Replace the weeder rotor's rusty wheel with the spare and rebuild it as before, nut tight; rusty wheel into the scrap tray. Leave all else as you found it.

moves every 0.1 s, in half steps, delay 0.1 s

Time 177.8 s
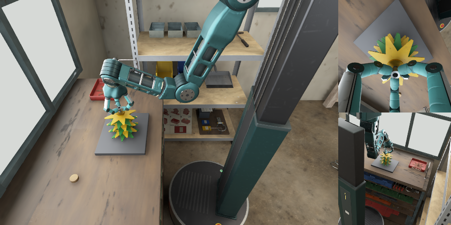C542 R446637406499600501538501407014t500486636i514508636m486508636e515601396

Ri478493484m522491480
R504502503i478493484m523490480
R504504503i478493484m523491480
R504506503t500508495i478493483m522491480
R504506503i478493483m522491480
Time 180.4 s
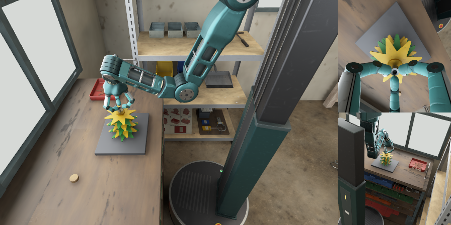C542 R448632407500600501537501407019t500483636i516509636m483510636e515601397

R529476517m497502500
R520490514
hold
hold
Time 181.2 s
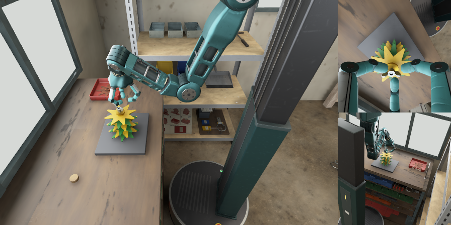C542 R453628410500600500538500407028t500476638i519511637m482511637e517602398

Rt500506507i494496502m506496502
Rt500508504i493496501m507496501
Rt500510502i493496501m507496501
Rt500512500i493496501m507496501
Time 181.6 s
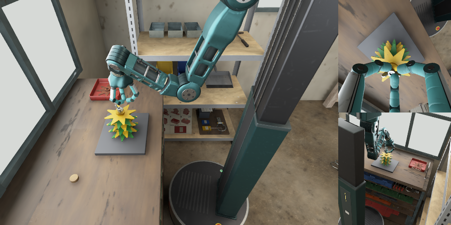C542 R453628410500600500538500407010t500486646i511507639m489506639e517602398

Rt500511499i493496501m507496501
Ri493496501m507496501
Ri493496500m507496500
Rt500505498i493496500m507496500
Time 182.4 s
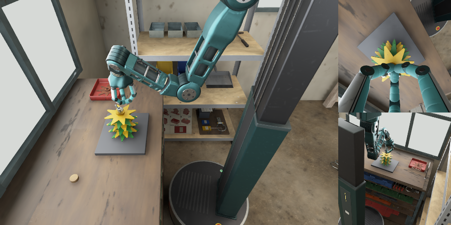C542 R453628410500600500538500407000t500492650i506504647m494504647e517602398

R498514498t500500502i498499502m502499502
R499514494i499500502m501500502
R501508470i500500503m500500503
R501504447i500500502m500500502
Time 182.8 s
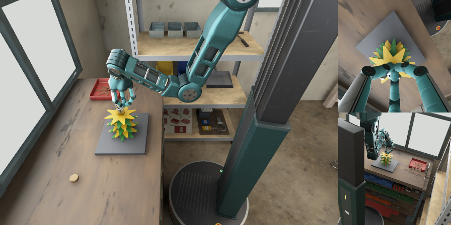C542 R452631409500600500538500407001t500491653i507504651m493504651e518602398

R482502442
R457502454m496502502
R440502483m495503502
R439502513
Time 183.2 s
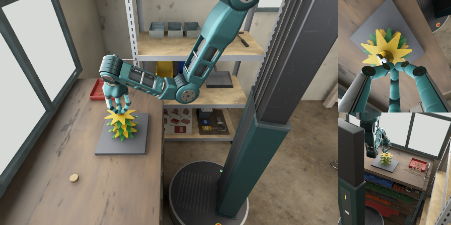C542 R448631399500600500538500407002t500491653i508505653m492504653e514600394

R454502543t500501500m500500499
R481502562t500499501m502499499
R515500562t500498501
R545498547t500498501m502499499
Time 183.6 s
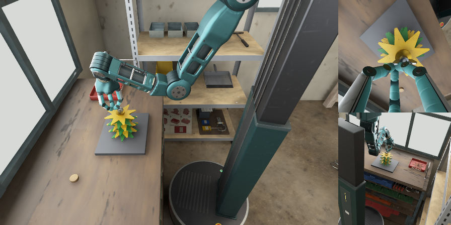C542 R440631407500600499538499407002t500492653i508505653m491505653e508598396

R561500523t500499500i499499499
R564504493500500498500t500501500
R546504459t500501499i502501500
R521502439
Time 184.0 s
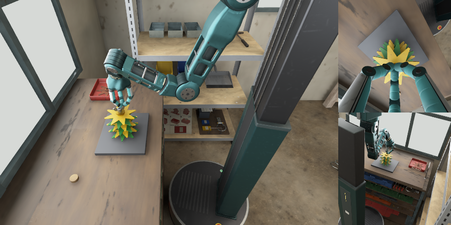C542 R451631410500600500537500407002t500491653i507504652m491505653e516601398

R493504436m503499500
R465504447i499499500m499500502
R443502480m498501503
R437502513m498501502
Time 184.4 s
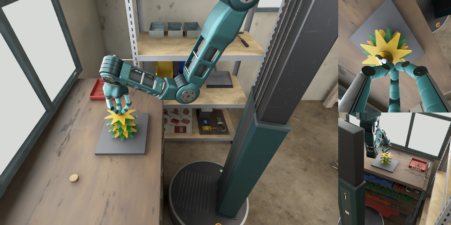C542 R448631399501600500537500407002t500490653i509505653m493504653e515601394

R450502542t500502500m499500500
R477502559t500500501
R514500559t500499501m501499498
R542500548t500498501
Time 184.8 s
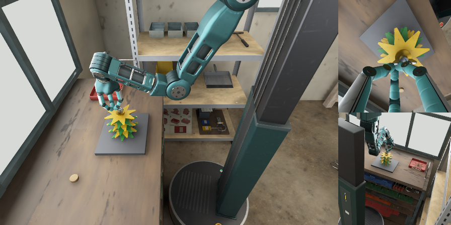C542 R440632407501600499538499407002t500492653i509505653m492505654e508598396

R561500525t500499500i498499499
R566504496
R547504462
R523502441
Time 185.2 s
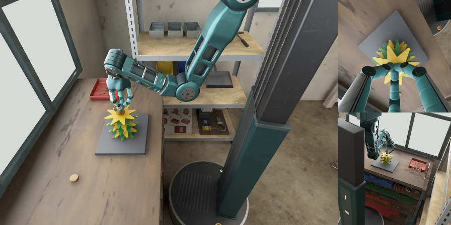C542 R451631410500600500537500407002t500491653i507504652m491505653e516601398

R493504436t500501499m502499499
R465504445i498499499m500500501
R443502476m499501502
R437502509t500501500m499501502
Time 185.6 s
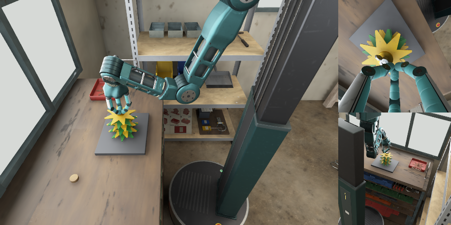C542 R448632399501600500537500407001t500490653i508504653m493504652e515601394

R448502541t500502500m499500500
R473502560t500500501m501500499
R511500561
R542498548t500499501
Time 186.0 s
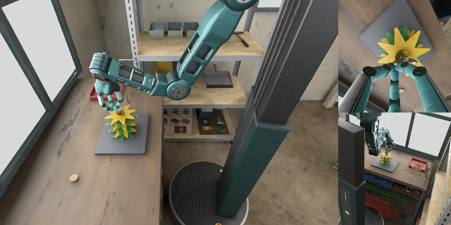C542 R440632407501600499538499407001t500492653i508505653m492505653e508598396

R561500525t500500499
R565504497
R549504464t500501499
R525502441
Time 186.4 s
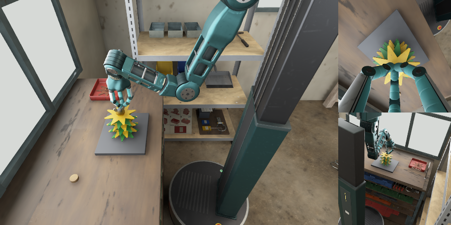C542 R451632410500600500537500407002t500491653i507504652m491505653e516601398

R496504434m503498499
R469506444
R444502474m499500500
R437500509
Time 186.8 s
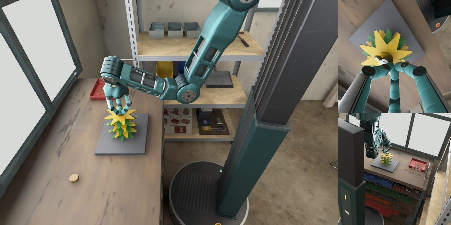C542 R449632399501600500537500407001t500491653i508504653m493504653e515601394

R448500540t500502499
R471502558
R508502560t500500501
R538500549t500499501
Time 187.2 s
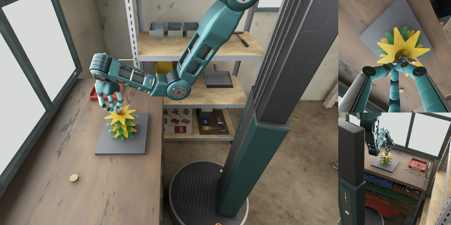C542 R440632407501600499538499407001t500492652i508504653m492505653e508598396

R553500532
R552504513t500501499
R539504497t500501499
R525502486
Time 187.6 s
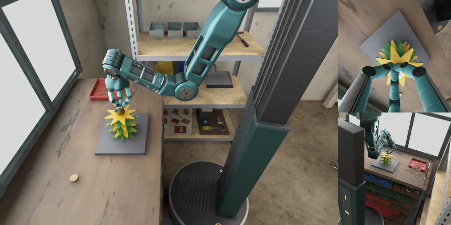C542 R448632412500600500537500407001t500491653i506504652m492505653e515601399

R513500486
Rm503498499
Rm504498499
Rm505497499
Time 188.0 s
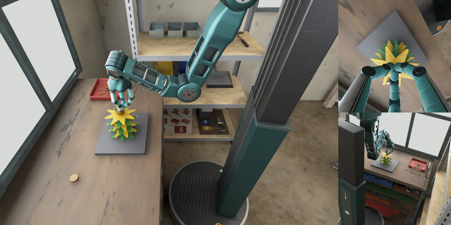C542 R451632410500600500537500407001t500491653i507504652m492505653e518602398

R504498499t500497497i506503494m496502492
R504490499t500486489i517510485m478512477
R503480496500496500500t500482486i517510486m473515477
R497482495500486500500t500487488i517510493m480512489
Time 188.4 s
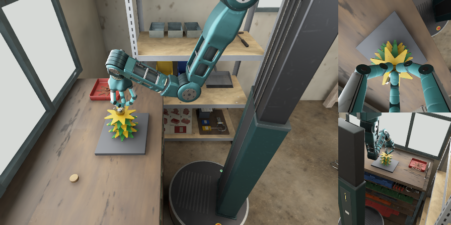C542 R452631410500600500538500407017t500484647i514508643m485509640e518602398

R493492495500476500500t500490494i507504496m494503500
R493500495500470500500t500497496m503498504
R493502493500466500500t500497499i500500498m504497503
R494502491500462500500t500498500
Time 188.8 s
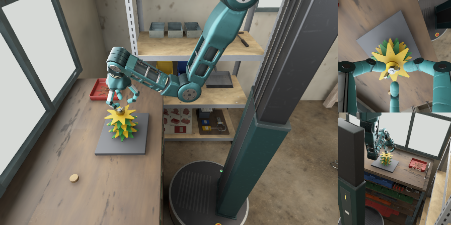C542 R451629409501600500553500415042t500472637i525514637m473516635e518602398

R492500490500462500500t500499500
R493502493500464500500
R493502493500464502500
R493502493498462502500
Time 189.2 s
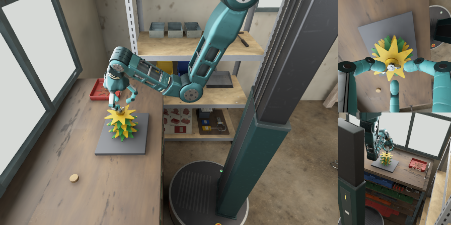C542 R449630407501600500574500433042t500471637i525514636m475515636e520603398

R491500492498464500500
R493502493500466500500
R493502493500470500500
R495502495500478500500
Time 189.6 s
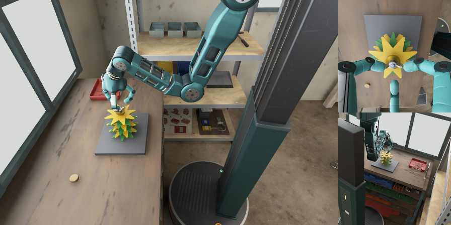C542 R448630406501600500587499451042t500471637i525514636m475515636e521603399

R496500497500488500500
hold
R500500500500498502500
hold
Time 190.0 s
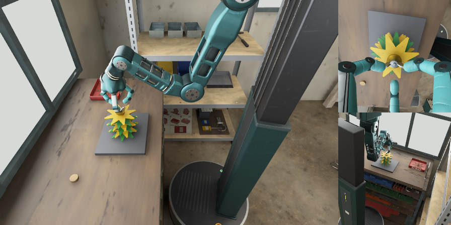C542 R447630405501600500592499461042t500471637i525514636m475515636e521603400

hold
R502520500498504500500t500503500i498499500m502499500
R502538500498506500500t500505500i496498500m504498500
R502542500t500505500
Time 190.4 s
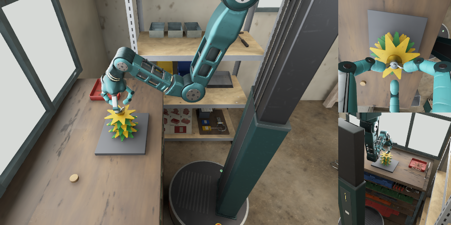C542 R447633405500600499592500460040t500472637i524514636m475514636e522603400

R500532498500502500500t500504500i496498500m504498500
R500520500t500503500i496498500m504498500
R500510500t500503500i496498500m504498500
R500504500t500503500i496498500m504498500
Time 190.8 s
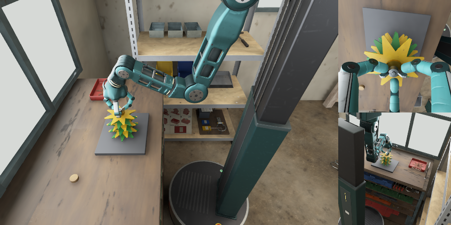C542 R447639405500600499591499459029t500477637i520511636m480512636e525604400

Rt500503500i496498500m504498500
Rt500504500i496497500m504498501
Rt500504500i495497500m504498501
Rt500499499m504498500
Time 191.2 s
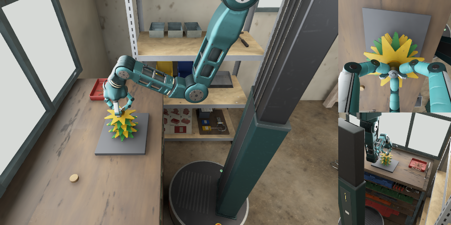C542 R447639405500600499591499459021t500481637i517510637m484509637e525604400

Rt500498499i495497499m505497499
Ri494497499m501500499
Ri497498499
Rt500507497i491495493m508495494
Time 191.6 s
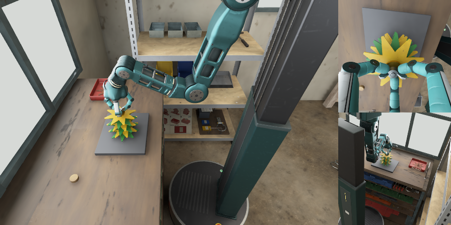C542 R447639405500600499591499459019t500479636i514508638m486508637e525604400

R496500497500504500500t500513493i485491487m516491488
R496500497500516500500t500517489i479488480m521488482
R498498498502530500500t500514490i482490484
R498498498502538500500
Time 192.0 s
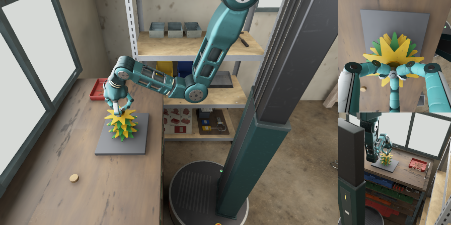C542 R447639406500600499588499453014t500482635i511507635m486508636e525604400

R498498498502540500500m521488482
R498498498500540500500
R496498497500542500500i483490485
R496498497502542498500
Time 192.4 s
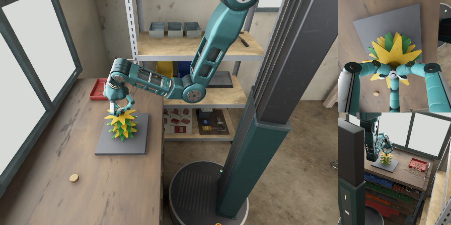C542 R447639405500600499571499430014t500483635i511507635m486508636e522603398

R496498497502542498500
R496498497502542500500
R496498497502542500500
R496498499502542500500
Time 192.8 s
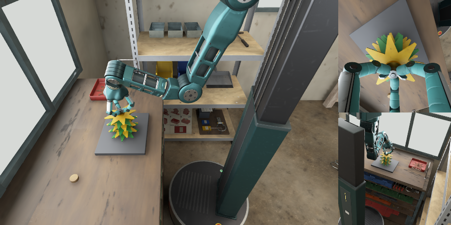C542 R447639405500600499549499413014t500483635i511507636m486508636e518602397

R496498499502542500500
R496498499502542498500i483491486
R496498497500540498500t500514491i482491486m522487481
R495498495500528500500i482491486
